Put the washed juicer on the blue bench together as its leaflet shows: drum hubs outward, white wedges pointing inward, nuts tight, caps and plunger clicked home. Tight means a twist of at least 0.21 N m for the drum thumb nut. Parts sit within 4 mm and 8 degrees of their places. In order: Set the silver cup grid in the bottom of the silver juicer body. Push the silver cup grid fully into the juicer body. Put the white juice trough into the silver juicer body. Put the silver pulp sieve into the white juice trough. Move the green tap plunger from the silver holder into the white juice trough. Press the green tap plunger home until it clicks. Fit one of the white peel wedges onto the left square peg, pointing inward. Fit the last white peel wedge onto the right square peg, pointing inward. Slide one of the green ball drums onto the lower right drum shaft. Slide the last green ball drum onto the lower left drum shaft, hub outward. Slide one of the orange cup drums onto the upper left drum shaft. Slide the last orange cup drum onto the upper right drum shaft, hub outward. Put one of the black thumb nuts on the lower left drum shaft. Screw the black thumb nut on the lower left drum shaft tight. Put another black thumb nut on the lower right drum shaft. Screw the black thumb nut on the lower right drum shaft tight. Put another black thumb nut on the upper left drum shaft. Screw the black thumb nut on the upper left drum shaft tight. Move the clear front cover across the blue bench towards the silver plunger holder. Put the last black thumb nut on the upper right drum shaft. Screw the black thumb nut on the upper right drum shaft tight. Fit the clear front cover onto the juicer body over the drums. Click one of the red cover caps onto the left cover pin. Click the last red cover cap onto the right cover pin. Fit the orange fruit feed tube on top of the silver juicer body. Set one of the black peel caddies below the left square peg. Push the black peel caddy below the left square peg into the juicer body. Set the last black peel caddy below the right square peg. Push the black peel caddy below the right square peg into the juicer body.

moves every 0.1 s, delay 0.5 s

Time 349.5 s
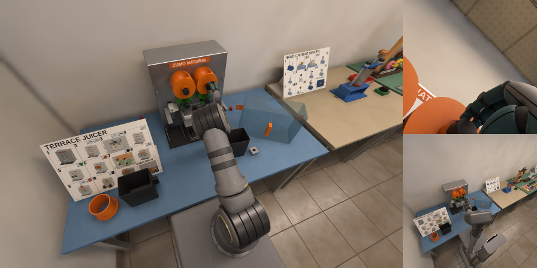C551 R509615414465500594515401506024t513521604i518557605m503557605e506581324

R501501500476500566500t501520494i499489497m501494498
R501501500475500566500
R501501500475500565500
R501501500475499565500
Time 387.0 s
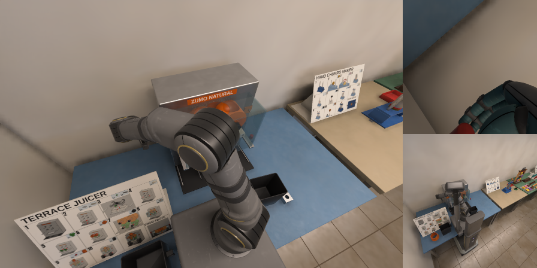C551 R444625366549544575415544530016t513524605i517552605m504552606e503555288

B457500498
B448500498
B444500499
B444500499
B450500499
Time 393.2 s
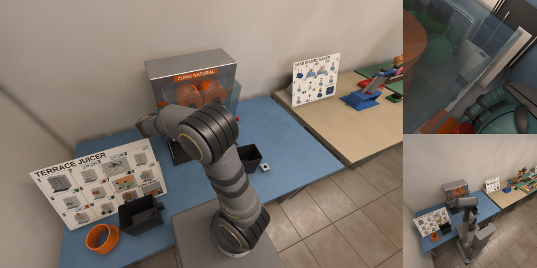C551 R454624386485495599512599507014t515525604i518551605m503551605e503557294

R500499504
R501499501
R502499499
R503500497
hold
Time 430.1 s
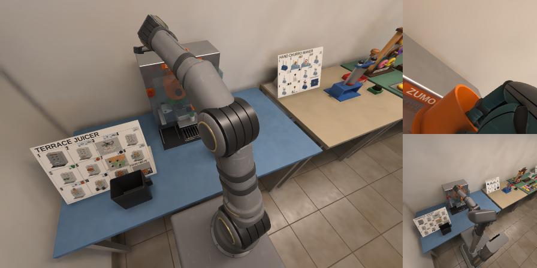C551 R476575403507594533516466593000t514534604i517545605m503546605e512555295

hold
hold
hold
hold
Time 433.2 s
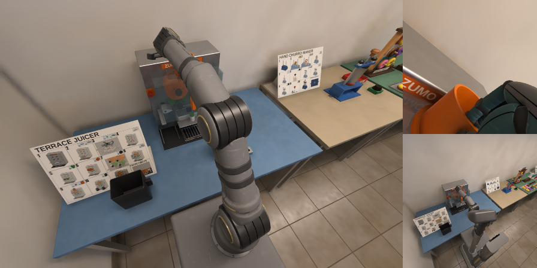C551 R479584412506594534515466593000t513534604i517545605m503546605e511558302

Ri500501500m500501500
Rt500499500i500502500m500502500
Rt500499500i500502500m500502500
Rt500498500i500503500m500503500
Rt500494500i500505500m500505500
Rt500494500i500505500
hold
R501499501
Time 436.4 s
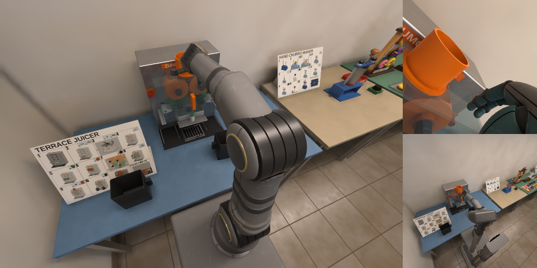C551 R501591394510594532511467594075t512496605i517584606m503584606e523549281

R521575476489489484500
R520576479489489484500
R519573482490490485500
R513553488493492489500
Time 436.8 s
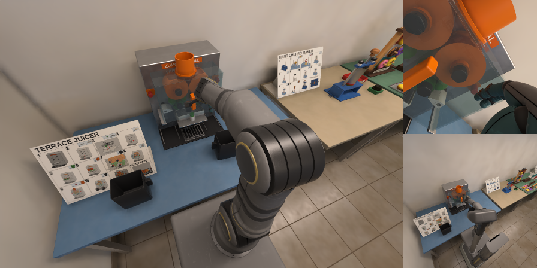C551 R511614384522595524496477597081t513480599i517599599m503599600e525548277

R507529494
hold
hold
hold
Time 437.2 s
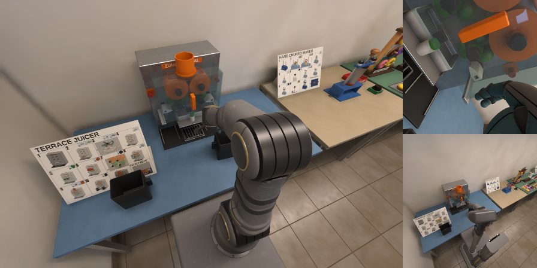C551 R518639376537591516481491598081t513480598i517599599m503599600e523549283

hold
R507511502
R513522503500501500500
R516529504
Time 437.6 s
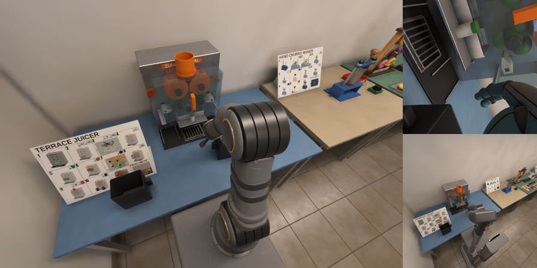C551 R522652372545588514473499596081t513480598i517599599m503599600e521551290

R515528504
R512523503
R509517502
R505510502
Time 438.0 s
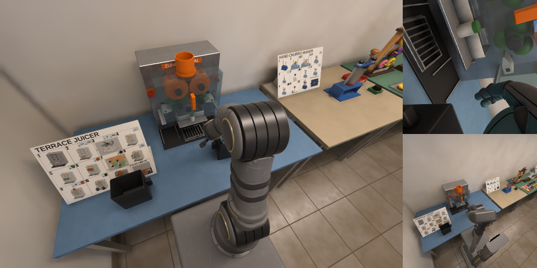C551 R522653373545588514473499596081t513480598i517599599m503599600e521551291

hold
hold
hold
hold
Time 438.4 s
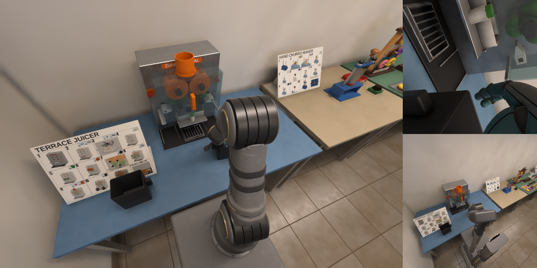C551 R527662374545588513474499597081t513480598i517599599m503599600e521554299

Rt500504502i500492504m500495503
hold
Rt500504502i500493504m500495503
Ri501500500m500495503
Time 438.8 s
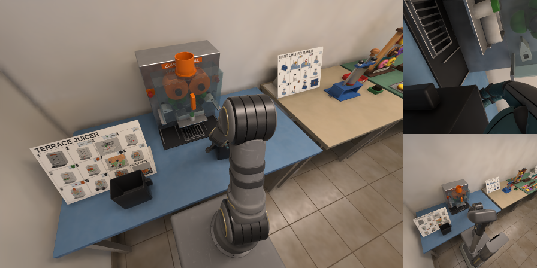C551 R528664374545588513474499597081t513480598i517599599m503599600e522556301

Rt500501501m500495503
R501501500t500501501i500501499m500495502
Rt500503502m500495501
Rt501500500m500495500
Rt501499499m500495500
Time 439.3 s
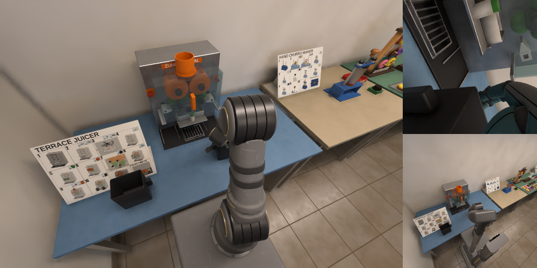C551 R528664374545588513474499597081t512484600i517593602m503594603e522556301

Rt501507502i500496501m500498500
Rt500518505i500490503m500496501
Rt500528505i500484504m500492501
R500499501t501527504i500485504m500489501
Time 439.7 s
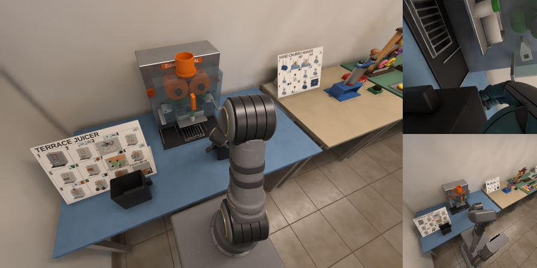C551 R528664374545588513474499597081t512484600i518594601m504587605e522556301

R500498501m500488501
R500493501m500487501
R500485501
R500483501t500523503i499484504
R500487500
R500493500
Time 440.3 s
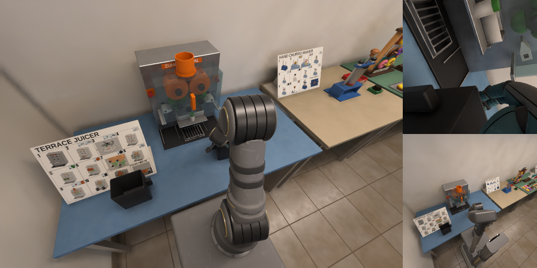C551 R529664374545588513474499597081t512490602i518590603m504588605e522556301

Rt498523503i500483504
hold
hold
R498493500498498500500t497524503i501484504
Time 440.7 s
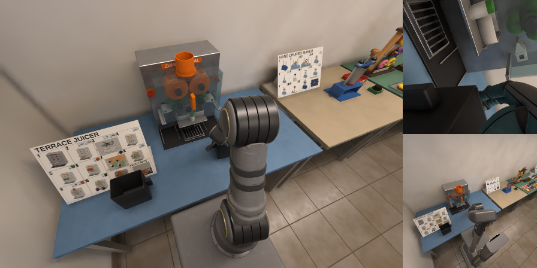C551 R528661374545588513474499597081t514490603i518591602m504588605e522554298

R494486499496495499500
R485479498495492498500
R476475495493488498500
R463473492492483498500
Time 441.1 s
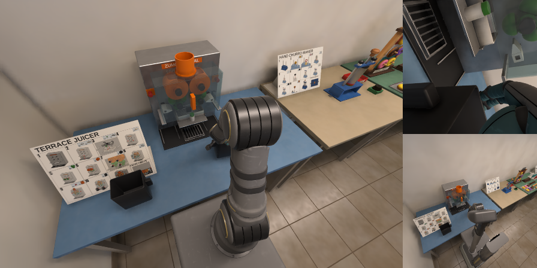C551 R528659374545588513474499597081t514489603i517591602m504589605e522554297

R452473489492478499500
R443476486493474499500
R437481484494470500500
R436487482495468501500
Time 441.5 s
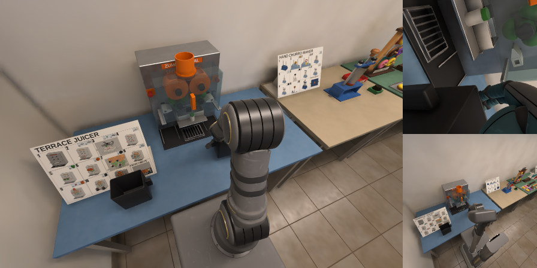C551 R527656373546588512470502595081t512489603i518591602m504589605e521552294

R437492482496467501500
R441498483497466502500t499523503
R444503485498466502500
R449508487499466502500
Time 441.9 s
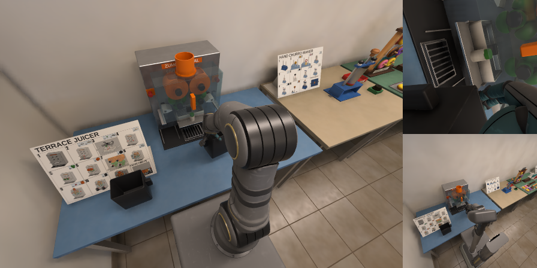C551 R513647370544588514450511586081t512489603i518591602m504589605e522550286

R452511488499466503500
R457515491500466504500
R462517494501467505500
R469518498503469505500
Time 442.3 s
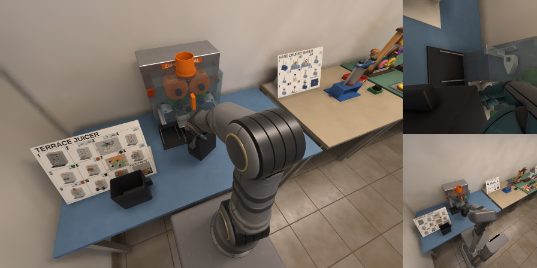C551 R492644365537590525423514562081t512489603i518591602m504589605e522549283

R475518502505472506500
R483517506506476506500
R489515509506480506500
R494512510506485506500
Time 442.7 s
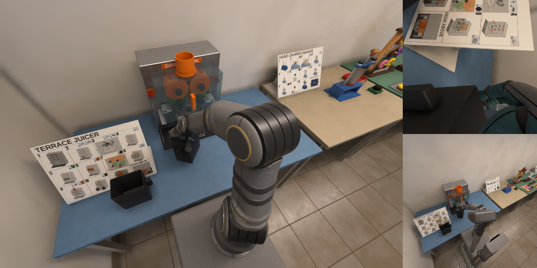C551 R476648361523591535405513528081t512489603i518591602m504589605e524551289

R497509510505490505500t499522503i499483504m500485501
R499506508503494503500
R500502504502497502500
hold
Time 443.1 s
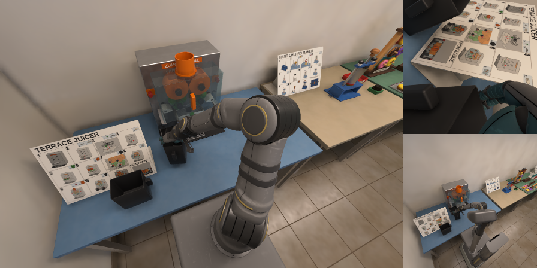C551 R466654361505590544400507496081t512489603i518591602m504589605e534558304

R500499500
hold
hold
R497504505
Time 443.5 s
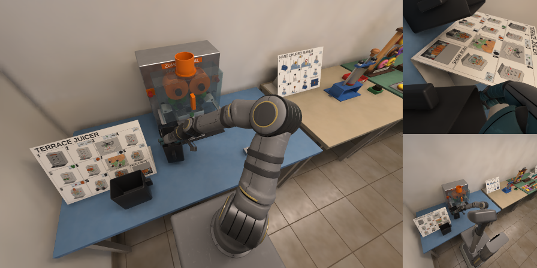C551 R464658364494587548402503482081t512489603i518591602m504589605e542565313

R495508511500501499500
R492508517t500521503i500483504m499485501
R491505518
R488501512
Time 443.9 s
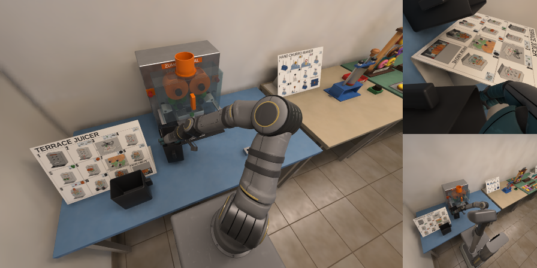C551 R464658364492587549402502481081t512489603i517591602m504589605e543566313

R486500505
R491499503500496500500
R499499505500491500500
R506499509500487500500t498521503
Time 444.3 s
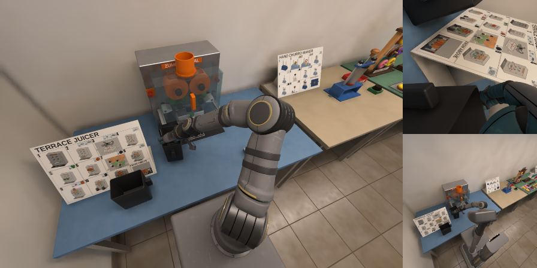C551 R462660368493587549402503482081t513489603i517591602m504589606e540568316

R509499512500485501500
R507500514500488501500
R504500514500492501500t497521503i501483504
R501500510500495501500
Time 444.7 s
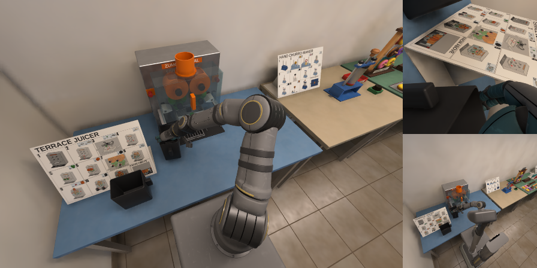C551 R459661370493587549402503480081t513489603i517591602m504588606e536569318

hold
hold
Rt497520503
R500499500500500501500
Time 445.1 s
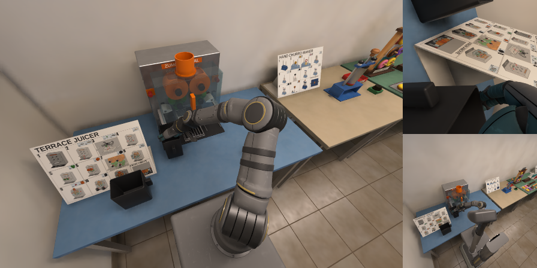C551 R461661374486587547406504466081t514489603i517591602m504588606e539573321

hold
R499499504
R498499511
R496500518500499501500
R495500522501499501500
R495500521
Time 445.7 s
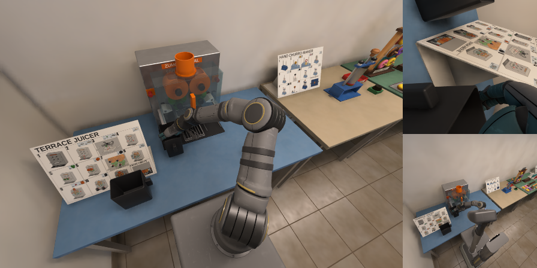C551 R461661376485587547407503464081t512489603i518591602m504588606e540575322

R495501518
R496501513
R498501508
hold
